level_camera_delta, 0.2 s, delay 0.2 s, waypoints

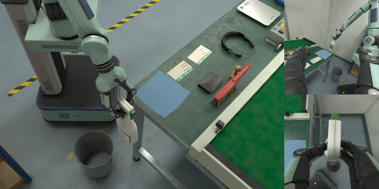R -36 899 540, 33 86 -39, -77 0 -64, 18, tips 0 -22 176, 15 22 178, -15 15 177. L 174 780 1252, -20 7 -98, -95 -25 18, 152, tips 0 92 177, 15 -91 178, -15 -91 178. Camera 1848, 3 83 56, 100 -4 0

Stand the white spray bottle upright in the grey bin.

R493506501500500500486t500524489i500478491m500481492 L500500500
